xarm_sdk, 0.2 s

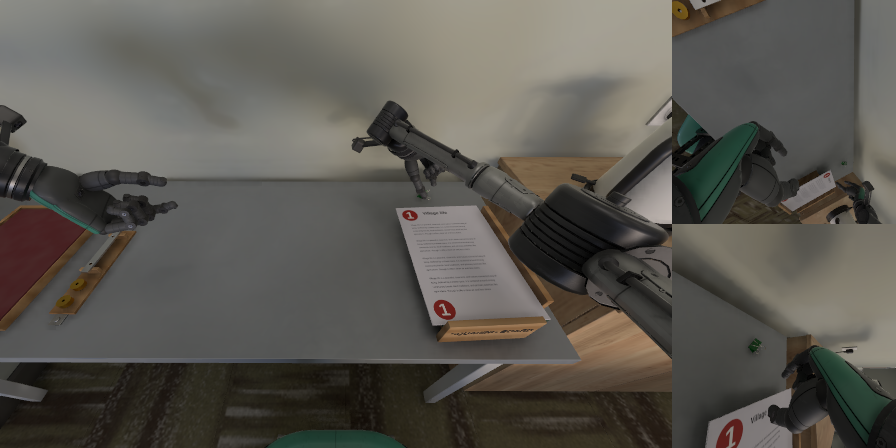R 657 -232 98, -32 -42 -85, 80 -60 0, 27, tips 15 18 124, 15 76 125, 6 44 74, -10 40 66, -21 39 60. L 489 289 216, 32 -94 -15, -4 -17 99, 23, tips 15 -21 125, 15 -73 126, 7 -44 74, -10 -40 66, -21 -39 60. Base. Head 0 36. Camera 167 -1 483, 69 0 -73, 0 -100 0
right.set_servo_cartesian([656.7, -232.1, 98.5, -179.9, 31.5, 53.1])
right.set_gripper_position(242)
right.move_thumb(15.2, 17.6, 124.1)
right.move_index(15.2, 76.4, 125.1)
right.move_middle(6.5, 43.5, 74.2)
right.move_ring(-9.6, 39.8, 66.1)
right.move_little(-21.4, 39.0, 59.6)
left.set_servo_cartesian([488.8, 289.3, 216.1, 98.5, -5.2, 17.8])
left.set_gripper_position(202)
left.move_thumb(15.0, -20.7, 124.6)
left.move_index(15.3, -73.3, 125.8)
left.move_middle(6.7, -43.9, 73.7)
left.move_ring(-9.9, -39.9, 65.8)
left.move_little(-21.4, -39.0, 59.8)
base.move(0.0, 0.0, 0.0)
head.move(-0.1, 35.9)

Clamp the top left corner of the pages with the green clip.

right.set_servo_cartesian([656.8, -231.6, 98.5, -180.0, 31.8, 53.0])
right.set_gripper_position(247)
right.move_thumb(14.8, 17.4, 124.4)
right.move_index(15.2, 76.5, 125.0)
right.move_middle(6.5, 43.5, 73.6)
right.move_ring(-9.6, 39.8, 66.2)
right.move_little(-21.3, 39.1, 59.8)
left.set_servo_cartesian([488.9, 290.1, 215.7, 98.4, -5.1, 17.9])
left.set_gripper_position(199)
left.move_thumb(15.1, -20.5, 124.6)
left.move_middle(6.6, -43.9, 73.0)
left.move_ring(-9.9, -39.9, 65.7)
left.move_little(-21.2, -39.0, 59.9)
base.move(26.2, -10.0, 0.0)
